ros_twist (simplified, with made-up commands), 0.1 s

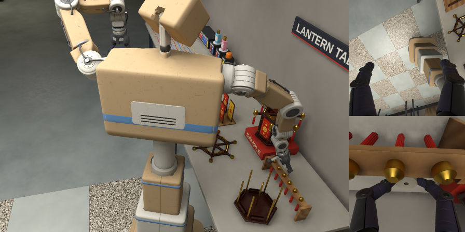R 233 -632 84, 16 -40 -90, 93 38 0, 36, tips 0 -27 146, 0 25 146. L 352 279 572, 0 0 -100, 0 -100 0, 126, tips 0 75 146, 0 -74 147. Base. Camera -880 -161 1231, 78 10 -62, 15 -99 2

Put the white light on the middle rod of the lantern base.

right_twist: {linear: {x: 0.005, y: 0.006, z: 0.213}, angular: {x: 0.00, y: 0.00, z: 0.00}}
right_gripper: {position: 0.021}
right_thumb: {thumb_x: 0.000, thumb_y: 0.000, thumb_z: 0.000}
right_index: {index_x: 0.000, index_y: 0.000, index_z: 0.000}
left_twist: {linear: {x: 0.000, y: 0.000, z: 0.000}, angular: {x: 0.00, y: 0.00, z: 0.00}}
left_gripper: {position: 0.126}
left_thumb: {thumb_x: 0.000, thumb_y: 0.000, thumb_z: 0.000}
left_index: {index_x: 0.000, index_y: 0.000, index_z: 0.000}
cmd_vel: {linear: {x: 0.000, y: 0.000}, angular: {z: 0.00}}
